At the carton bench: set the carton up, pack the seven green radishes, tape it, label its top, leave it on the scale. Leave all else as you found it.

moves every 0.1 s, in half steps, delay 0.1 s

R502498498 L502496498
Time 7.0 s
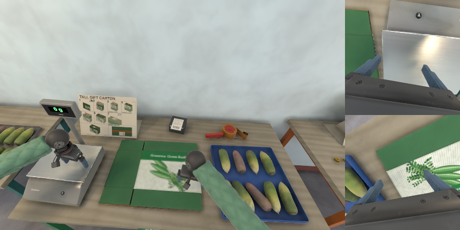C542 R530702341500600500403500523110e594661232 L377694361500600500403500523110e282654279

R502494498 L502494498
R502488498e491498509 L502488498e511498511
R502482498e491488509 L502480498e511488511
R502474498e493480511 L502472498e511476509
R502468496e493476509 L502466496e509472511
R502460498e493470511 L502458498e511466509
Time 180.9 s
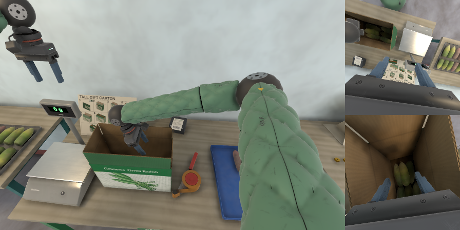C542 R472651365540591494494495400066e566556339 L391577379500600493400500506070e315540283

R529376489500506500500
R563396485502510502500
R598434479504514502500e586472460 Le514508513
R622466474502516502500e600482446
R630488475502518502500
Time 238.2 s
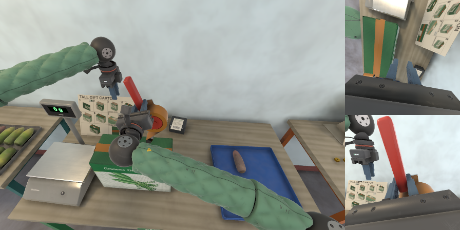C542 R481591369506500600598480494022e592606255 L438610402500600500506500600024e345570314

R622502490504502556500
R620504490505500558500e556512407
R620504490505500560500e552504407
R624504490503502562500
R619504488503502560500
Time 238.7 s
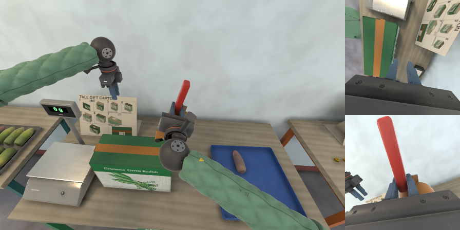C542 R516593367506500600593536495022e608608227 L438610402500600500506500600024e345570314

R619506488505500560500
R624506490505500562500
R618504490503502560500
R611504489503502558500
R600504490504502552500
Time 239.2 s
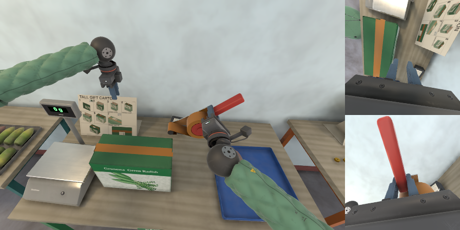C542 R548595364506500600558581496022e617604203 L438609401500600500506500600024e345571314

R588502492503502544500e512486460
R568500492502500536500
R552500494501500528500
R528498495502500516500
hold
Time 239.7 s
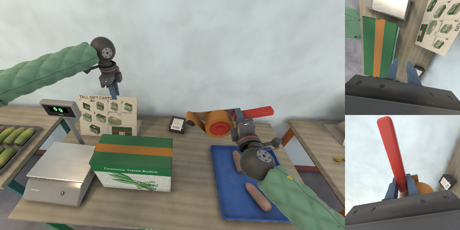C542 R568597363506500600527596498022e619599193 L438610402500600500506500600024e345571314

R498496498500502502500
hold
hold
hold
hold
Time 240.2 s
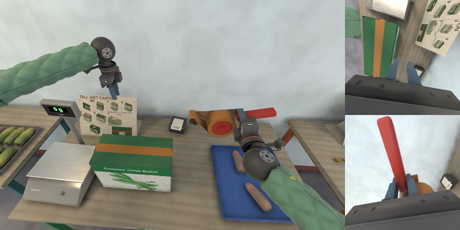C542 R569597363507500600527596498022e619599193 L438610402500600500506500600024e345571314

hold
R495494494500498502500
hold
R498494496
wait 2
B501499501
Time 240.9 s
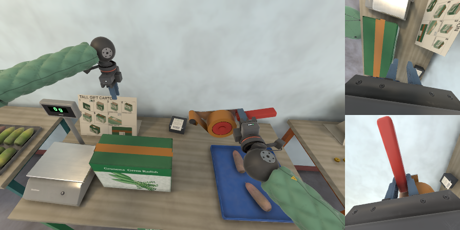C542 R569597363506500600526596498022e619599193 L438610402500600500506500600024e345571314

B505497505
B510494512
B514491518
B519488523
B523486527
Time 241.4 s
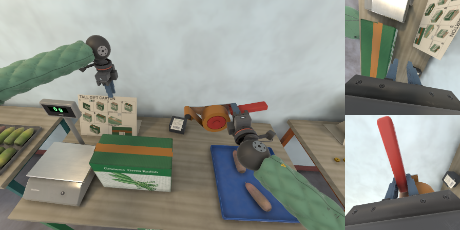C542 R564597373502500600526596499022e621599203 L431610406500600500502500600024e343571315

B526485531
B527484533
B527483533
R497490492502500502500 B528483534
B528484533
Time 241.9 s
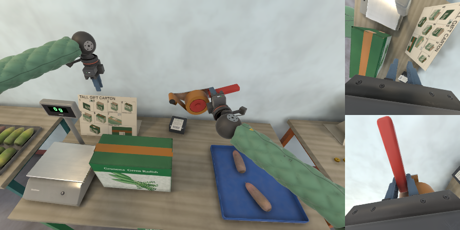C542 R546597402490500600526596502022e623599238 L411610420500600500490500600024e334571318

R498496498 B524486529
B521487526
B517489521
B514492516
R499492492 B509495511
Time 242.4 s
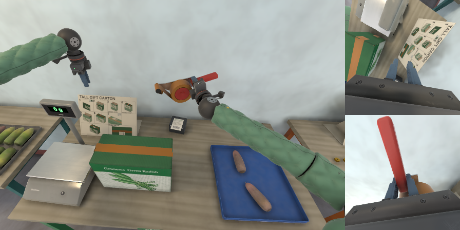C542 R529597425481500598526597505022e622599271 L393610429500600500481500598024e325571320

hold
hold
hold
hold
hold
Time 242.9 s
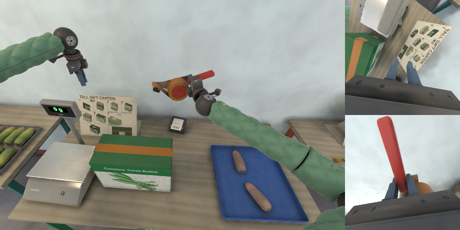C542 R527597426479500598526597506022e621599277 L390609429500600500479500598024e324570320

R500500502500502504500 L498500498
R517514504500514514500
R535532506499526528500
R551548508498536538500
R559558509499542544500
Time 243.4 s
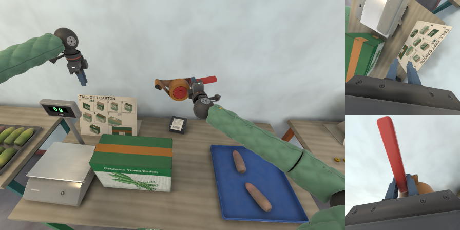C542 R534604429496498600509600502022e619605278 L390609429500600500479500598024e324571320

R562562511499546546500
R564564511499546546500
R564566511498546549500
R561566509498548549500e454578536
R559566507499546546500e450576536
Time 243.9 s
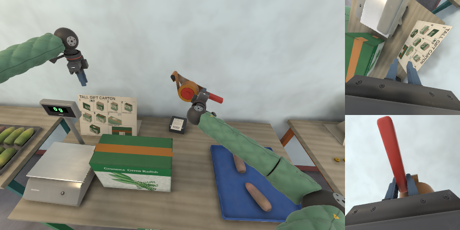C542 R551623433537507593467594505022e611623284 L390610429500600500479500598024e324571320

R559566507500546548500e448576534
R561568505500546548500e444574535
R559568505499546546500e442570535
R555568504499546546500e440568535
R555570504500546548500e436566538
